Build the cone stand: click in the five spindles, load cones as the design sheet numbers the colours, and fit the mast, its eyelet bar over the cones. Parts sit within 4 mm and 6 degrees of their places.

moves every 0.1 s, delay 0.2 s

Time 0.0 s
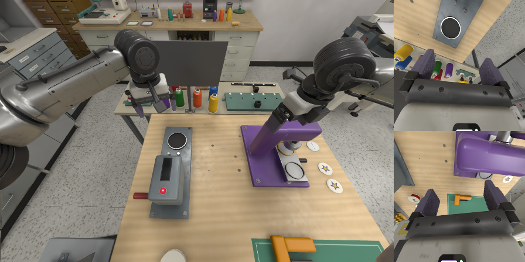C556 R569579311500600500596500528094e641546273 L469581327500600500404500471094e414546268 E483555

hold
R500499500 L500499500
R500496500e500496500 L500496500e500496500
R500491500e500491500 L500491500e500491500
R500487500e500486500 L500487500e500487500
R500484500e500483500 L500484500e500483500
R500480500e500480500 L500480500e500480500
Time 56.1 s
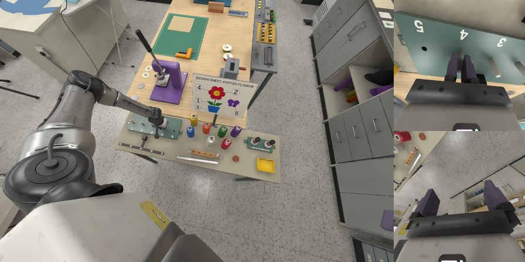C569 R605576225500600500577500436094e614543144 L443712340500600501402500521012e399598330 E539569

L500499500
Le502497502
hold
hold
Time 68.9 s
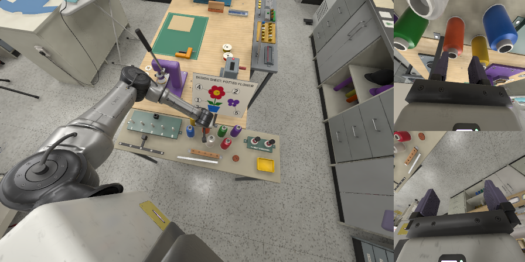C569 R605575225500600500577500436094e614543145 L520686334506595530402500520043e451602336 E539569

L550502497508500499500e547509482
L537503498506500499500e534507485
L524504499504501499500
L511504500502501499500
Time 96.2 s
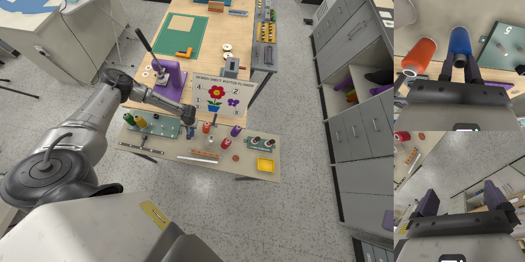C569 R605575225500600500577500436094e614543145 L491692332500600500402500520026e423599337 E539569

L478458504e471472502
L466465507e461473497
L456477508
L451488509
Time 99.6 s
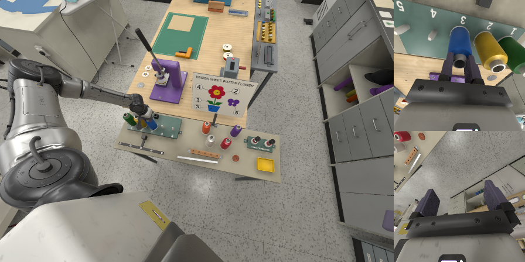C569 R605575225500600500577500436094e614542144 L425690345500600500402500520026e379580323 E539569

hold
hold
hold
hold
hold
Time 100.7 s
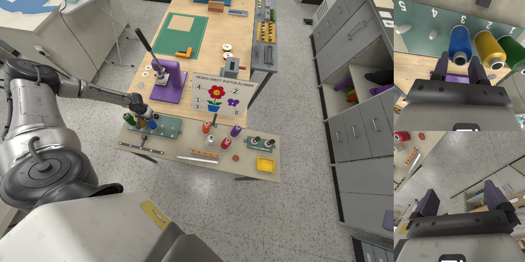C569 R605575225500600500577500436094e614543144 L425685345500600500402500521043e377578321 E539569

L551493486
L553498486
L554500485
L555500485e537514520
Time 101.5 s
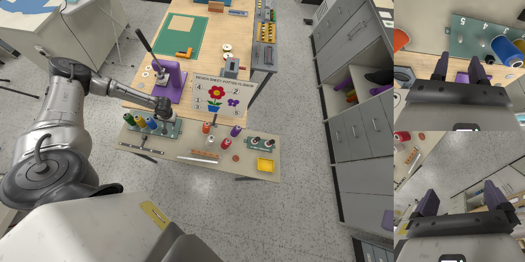C569 R605575225500600500577500436094e614543144 L468682333500600500402500520043e401588334 E539569

L554500485e548513511
L553500485499500500500
L554500486
L554500485
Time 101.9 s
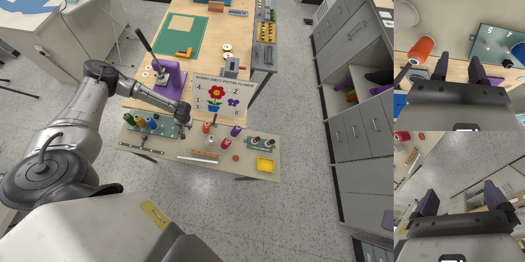C569 R605575225500600500577500436094e614543144 L491681327500600500402500520043e421594338 E539569

L554500485
L554500485e552509496
L554500485e552507494
L554499485e552508490
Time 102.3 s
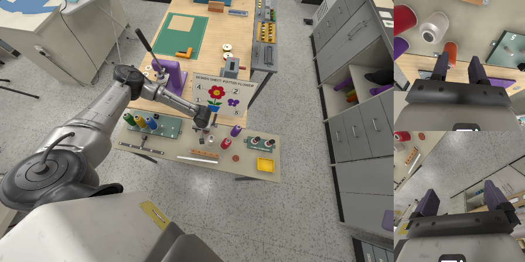C569 R605575225500600500577500436094e614543145 L514682320500600500402500520043e443600338 E539569

L554500485e550508487
L553501486e550508483
L550507487e546509480
L543514488
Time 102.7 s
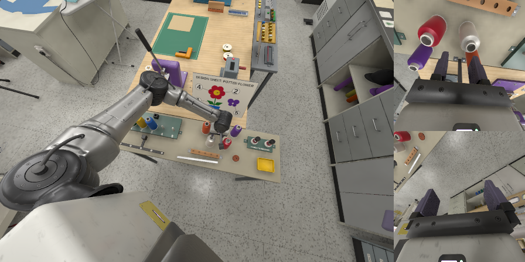C569 R605575225500600500577500436094e614543145 L538682314500600500402500520043e465603332 E539569

L527519492
L511520497
L501514501
hold
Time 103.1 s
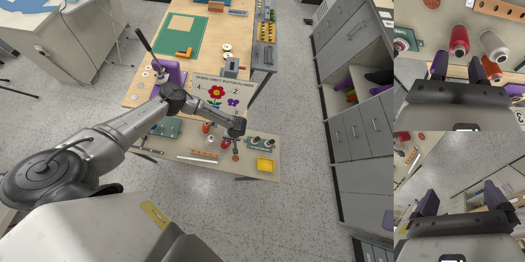C569 R605575225500600500577500436094e614543145 L551689311500600499402500520043e478608324 E539569

hold
hold
hold
hold
L500505500
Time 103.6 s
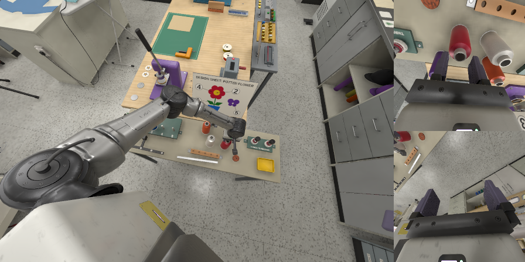C569 R605575225500600500577500436094e614543144 L551690311500600500402500520043e478609324 E539569

L499510500
L499513499
L499511500
L499506500
hold
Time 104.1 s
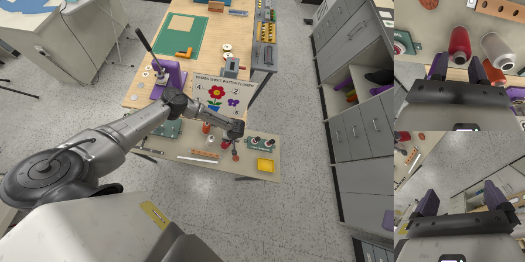C569 R605575225500600500577500436094e614543144 L550694311500600500402500520043e478612322 E539569

L500500500
L500500500500500500495
hold
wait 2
L500500500500500500495
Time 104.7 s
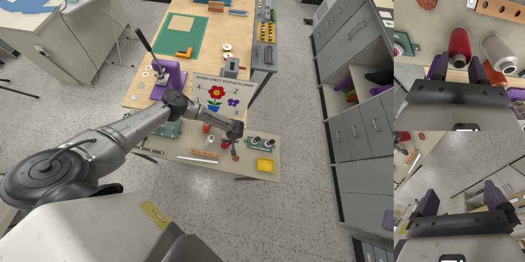C569 R605575225500600500577500436094e614543144 L550695310500600500402500520042e478612322 E539569

hold
L500500500500500500495
hold
L500500500500500500495
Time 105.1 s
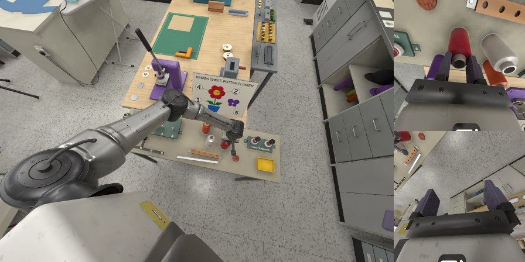C569 R605575225500600500577500436094e614543144 L550695310500600500402500520029e478612322 E539569

hold
L500500500500500500495
hold
hold
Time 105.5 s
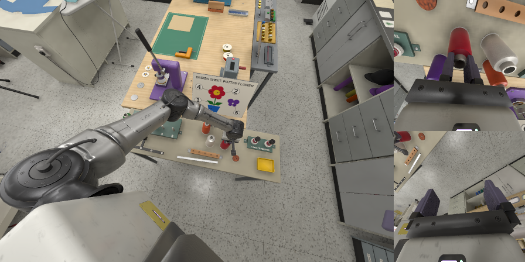C569 R605575225500600500577500436094e614543144 L550695310500600500402500520023e478612322 E539569

hold
L500489500
L500477500
L501462502e496478515
L501453501e496472517
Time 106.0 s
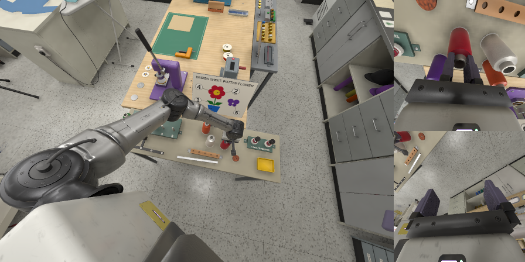C569 R605575225500600500577500436094e614543145 L550692310500600500402500520023e477610324 E539569

L499447501e493471517
L495447501e490472517
L485452504e482474518
L473459508e472477519
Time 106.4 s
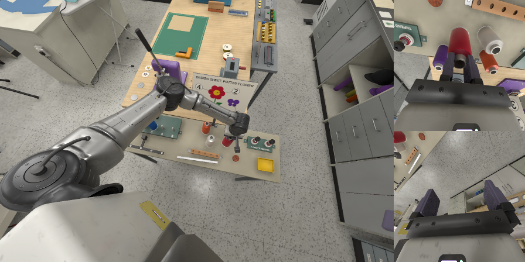C569 R605575225500600500577500436094e614543144 L550672311500600500402500520023e474598331 E539569

L461473511e461482519
L453488513
L448500514
L448506515
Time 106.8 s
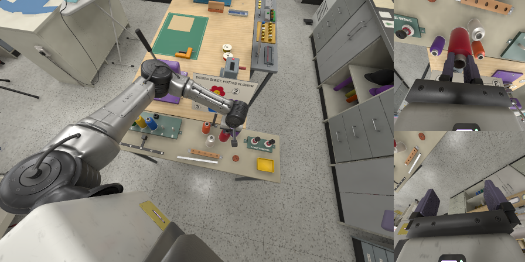C569 R605575225500600500577500436094e614543144 L537657314500600500402500520023e458590339 E539569

L449508515
L449508515e451494503
L449508515
L449508515
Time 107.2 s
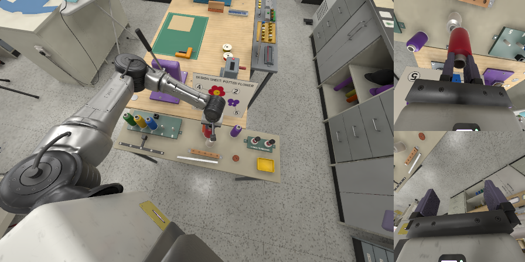C569 R605575225500600500577500436094e614543144 L515659321500600500402500520023e436589342 E539569

L448508514
L448507514
L449507515
L449508515e457488488
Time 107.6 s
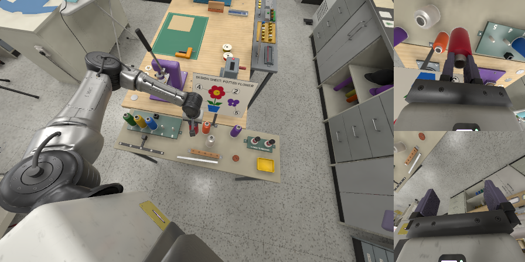C569 R605575225500600500577500436094e614543144 L495663326500600500402500520023e420587340 E539569

L449508515
L449507515
L449507514
L450507514
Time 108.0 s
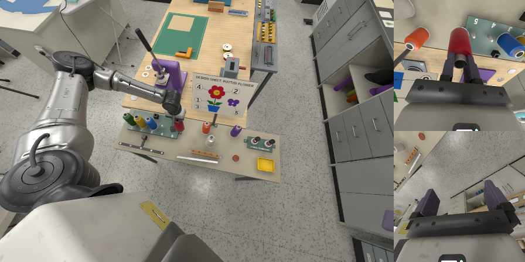C569 R605575225500600500577500436094e614543144 L470666334500600500402500520023e395582333 E539569

L452509514
L456511513
L471514508
L486516504
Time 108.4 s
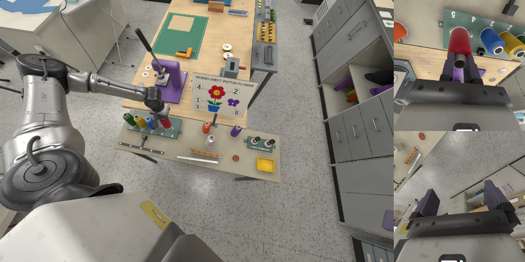C569 R605575225500600500577500436094e614543144 L449670340500600500402500520023e381578325 E539569

L497511501
hold
hold
hold
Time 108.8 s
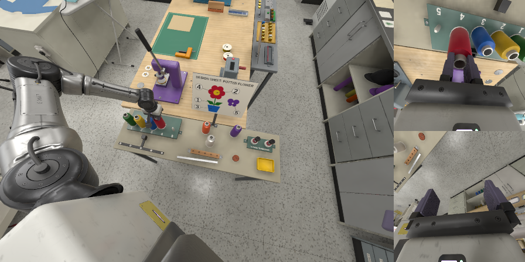C569 R605575225500600500577500436094e614543144 L443675341500600500402500520023e381579324 E539569

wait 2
L500507500
L500515501
L500520500
L500521500
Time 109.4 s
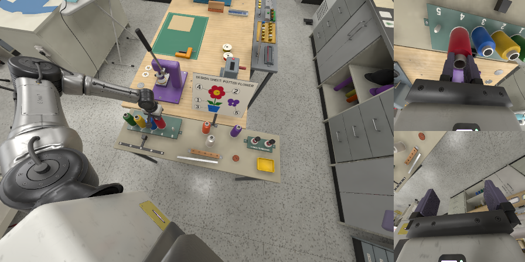C569 R605575225500600500577500436094e614543144 L443677341500600499402500520023e382580325 E539569

L500521500e511508506
L500519500e510508505
L500514501e507507503
L499509500e505505502
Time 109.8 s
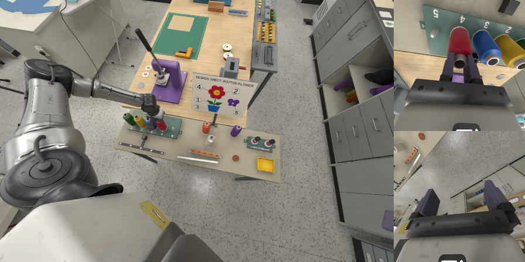C569 R605575225500600500577500436094e614543145 L443686341500600499402500520023e386583327 E539569

L500504500e502501501
Le500500500
hold
hold
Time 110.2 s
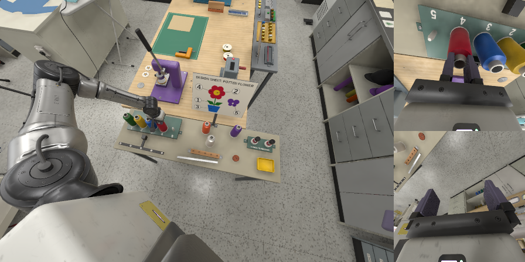C569 R605575225500600500577500436094e614543144 L443690341500600499402500520023e388585328 E539569

L500501500500500500520
hold
hold
hold
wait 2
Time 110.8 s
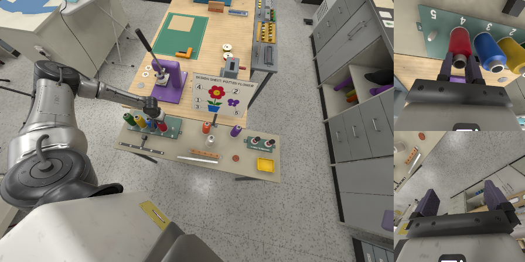C569 R605575225500600500577500436094e614543144 L443690341500600499402500520038e388585328 E539569

hold
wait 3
L500489500
L503479500501500500500
L518479499503500499500
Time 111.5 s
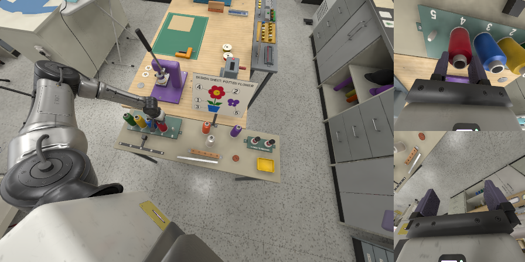C569 R605575225500600500577500436094e614543144 L443689341500600499402500520043e387585327 E539569

L536486498505500499500
L548494497507500499500
L551499497509500498500e535514516
L552502496509500498500
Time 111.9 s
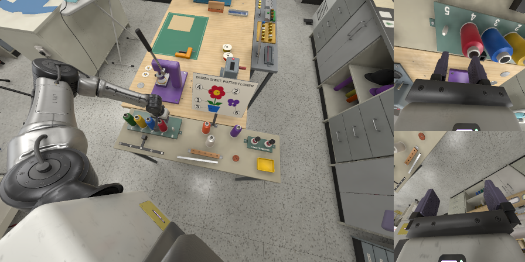C569 R605575225500600500577500436094e614543144 L456682341501600507402500520043e392586330 E539569

L554502496508500498500
L553503496508500498500
L553502496509500498500
L553502496509500498500
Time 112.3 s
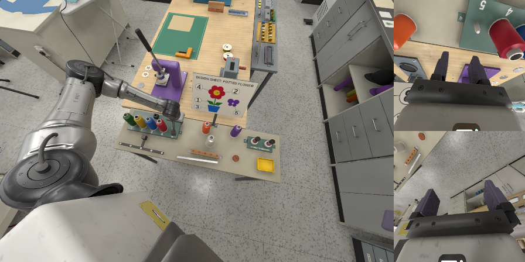C569 R605575225500600500577500436094e614543145 L479683339504598519402500520043e409593336 E539569

L553502496508500498500e547515505
L552502497508500498500
L552501497509500498500
L552501496509500498500
